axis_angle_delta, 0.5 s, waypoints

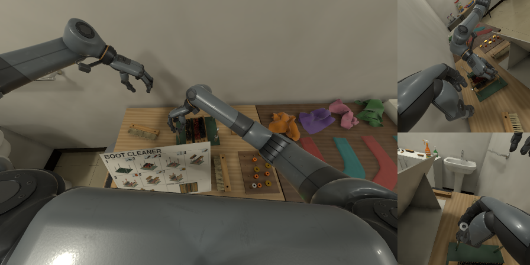R 453 138 169, -43 6 -90, 13 99 0, 11, tips 17 31 123, 24 57 125, 6 60 124, -14 43 56. L 543 281 341, 0 0 -100, -18 98 0, 44, tips 17 -16 123, 26 -77 125, 6 -77 124, -13 -40 66. Base. Head 4 60. Camera 117 5 741, 50 3 -87, 7 -100 0

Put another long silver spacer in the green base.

right position: 0.0 0.0 -8.0; gripper: 0.0; thumb: 0.3 1.7 -0.5; index: -0.1 -1.0 -0.3; middle: 0.0 -0.7 -0.3; ring: 0.0 0.0 0.0
left position: 0.0 0.0 0.0; thumb: 0.0 0.0 0.0; index: 0.0 0.0 0.0; middle: 0.0 0.0 0.0; ring: 0.0 0.0 0.0
